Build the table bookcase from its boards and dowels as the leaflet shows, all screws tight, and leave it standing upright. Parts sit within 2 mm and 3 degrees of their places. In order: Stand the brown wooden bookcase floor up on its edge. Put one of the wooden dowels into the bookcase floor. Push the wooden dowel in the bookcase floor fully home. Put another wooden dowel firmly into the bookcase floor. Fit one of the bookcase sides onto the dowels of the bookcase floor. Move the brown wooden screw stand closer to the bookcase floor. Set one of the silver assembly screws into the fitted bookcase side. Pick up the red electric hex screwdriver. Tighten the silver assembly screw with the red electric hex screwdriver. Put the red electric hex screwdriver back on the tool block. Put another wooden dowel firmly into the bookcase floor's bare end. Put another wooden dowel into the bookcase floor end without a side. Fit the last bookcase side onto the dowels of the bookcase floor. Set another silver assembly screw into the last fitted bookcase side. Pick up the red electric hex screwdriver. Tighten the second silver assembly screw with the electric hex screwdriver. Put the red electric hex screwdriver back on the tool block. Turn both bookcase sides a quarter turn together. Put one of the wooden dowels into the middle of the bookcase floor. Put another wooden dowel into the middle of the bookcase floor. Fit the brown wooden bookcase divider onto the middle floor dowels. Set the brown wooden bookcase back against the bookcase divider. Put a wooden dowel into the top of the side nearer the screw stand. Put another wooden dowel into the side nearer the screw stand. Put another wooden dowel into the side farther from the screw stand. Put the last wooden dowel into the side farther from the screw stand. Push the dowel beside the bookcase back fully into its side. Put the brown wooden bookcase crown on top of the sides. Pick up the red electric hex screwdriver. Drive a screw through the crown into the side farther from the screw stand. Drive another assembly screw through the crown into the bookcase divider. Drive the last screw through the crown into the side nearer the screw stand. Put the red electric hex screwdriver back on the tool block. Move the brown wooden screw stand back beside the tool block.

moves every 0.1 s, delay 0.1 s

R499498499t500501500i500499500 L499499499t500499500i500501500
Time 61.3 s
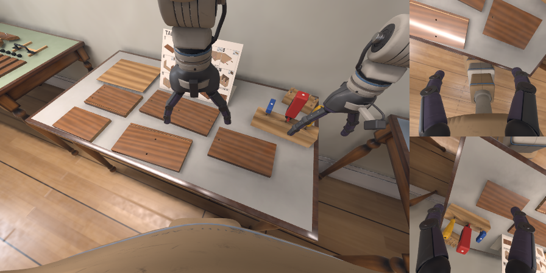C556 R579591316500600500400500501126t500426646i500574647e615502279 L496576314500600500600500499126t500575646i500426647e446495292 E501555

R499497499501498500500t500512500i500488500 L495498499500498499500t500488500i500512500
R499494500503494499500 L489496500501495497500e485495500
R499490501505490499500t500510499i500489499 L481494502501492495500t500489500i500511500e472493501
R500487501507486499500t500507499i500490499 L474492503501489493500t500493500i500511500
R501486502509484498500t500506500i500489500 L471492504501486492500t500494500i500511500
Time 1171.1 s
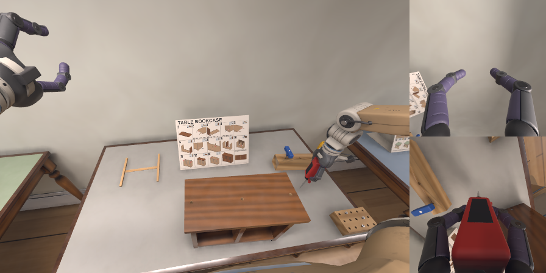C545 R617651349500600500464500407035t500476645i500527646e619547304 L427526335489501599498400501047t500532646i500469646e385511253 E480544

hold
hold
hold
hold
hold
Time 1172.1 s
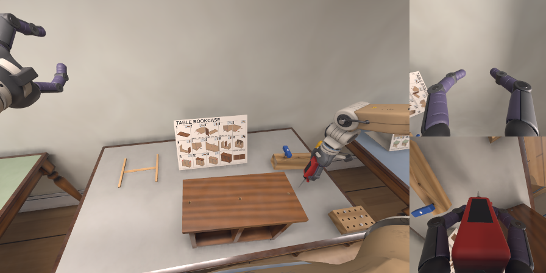C545 R611651354500600500468500405035t500476645i500527646e615547309 L422526331485501599498400501047t500532646i500469646e384512248 E478544

E426500
E445500
hold
hold
hold
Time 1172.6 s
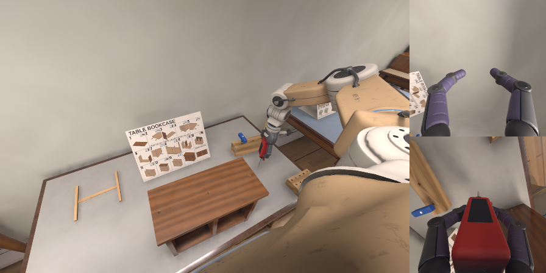C545 R570651381500600500497500400035t500476645i500527646e587547340 L396526304456501590498400500047t500532646i500469646e384512212 E460544

hold
hold
hold
R511496496500497500500
R524494494500493500500
R539492491500489500500
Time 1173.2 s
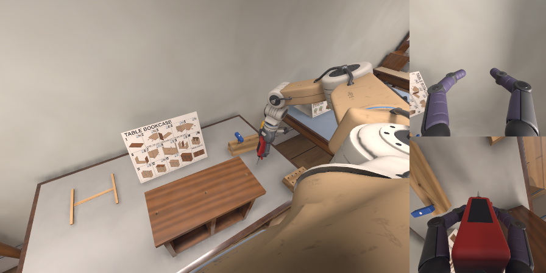C545 R574650380500600500503500400035t500476645i500527646e589547339 L395526303456501590498400500047t500532646i500469646e384512212 E460544

R550491490500487501500
R554490489500486501500
R554490489500485500500
R554490489500485500500
R552490490500485500500
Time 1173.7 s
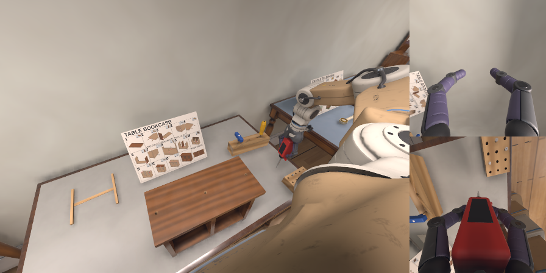C545 R601647376499600499529500404035t500476645i500527646e601545330 L395526303456501590498400500047t500532646i500469646e383512212 E460544

R548491490500486500500
R542493491500488500500
R529503493500492500500
R516512496500495499500
R506513498
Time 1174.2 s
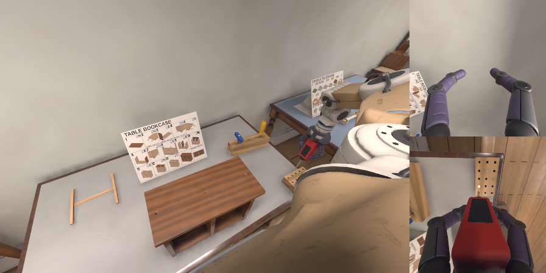C545 R620648373498600499547499411035t500476645i500527646e602547329 L395526303456501590498400500047t500532646i500469646e383512212 E460544

R501510498
R500505497
R500500497501500500500
hold
hold
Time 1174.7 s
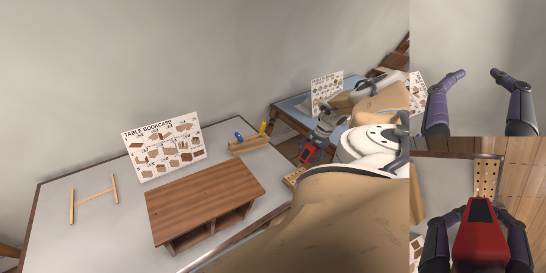C545 R621652373499600499547500412035t500476645i500527646e601548330 L395526303456501590498400500047t500532646i500469646e383512212 E460544

hold
hold
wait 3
R499503499
R499508499
R499509498
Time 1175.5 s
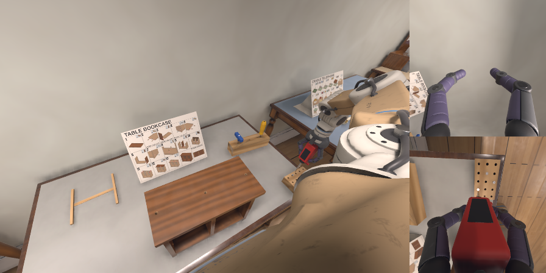C545 R620653373499600499547500412035t500476645i500527646e600550331 L395526303456501590498400500047t500532646i500469646e383512212 E460544

R499507498
R499505498
R500504498
R500502498
R499500498
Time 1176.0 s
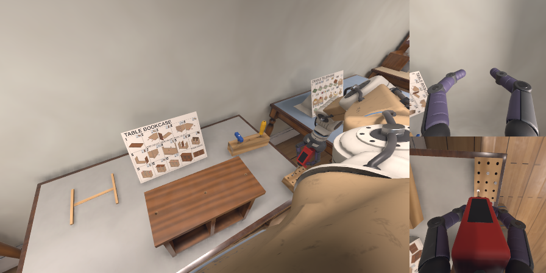C545 R620658373499600499547500412035t500476645i500527646e598553332 L395526303456501590498400500047t500532646i500469646e383512211 E460544

R499499498
hold
hold
R500496498
hold
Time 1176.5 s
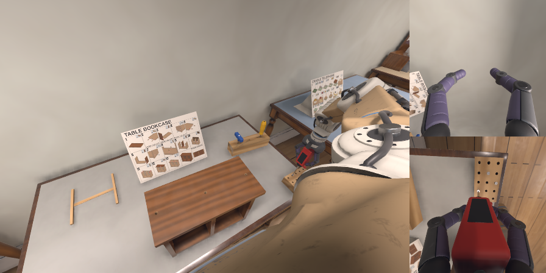C545 R620659373499600499547500412035t500476645i500527646e598553332 L395526303456501590498400500047t500532646i500469646e383512212 E460544

R500497498
R500498498
R499499498
R499499498
R500499499
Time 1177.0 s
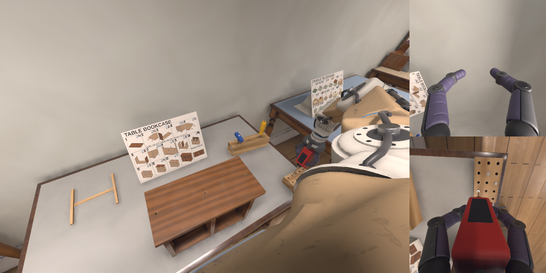C545 R620660373499600499547500412035t500476645i500527646e597553332 L395526303456501590498400500047t500532646i500469646e383512212 E460544

hold
R499498498
hold
hold
hold
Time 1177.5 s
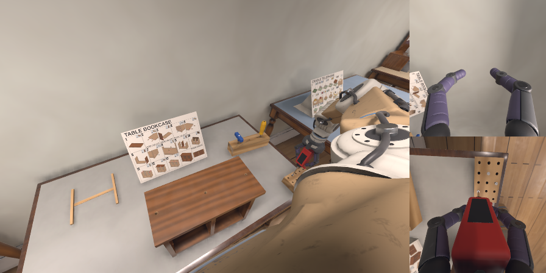C545 R620660373499600499547500412035t500476645i500527646e597554332 L395526303456501590498400500047t500532646i500469646e383512212 E460544

hold
R500494498
R500491498
R500487498
R500484498
R499481498
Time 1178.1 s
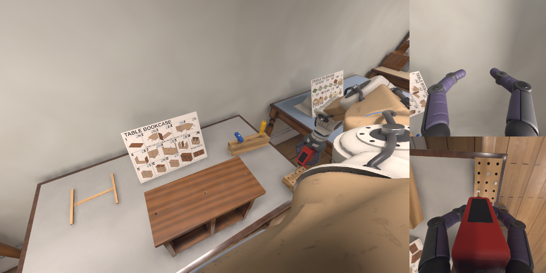C545 R621656373499600499547500412035t500476645i500527646e599551331 L395526303456501590498400500047t500532646i500469646e383512211 E460544

R499477498
R499475498
R500475498
R500480498
R499484498
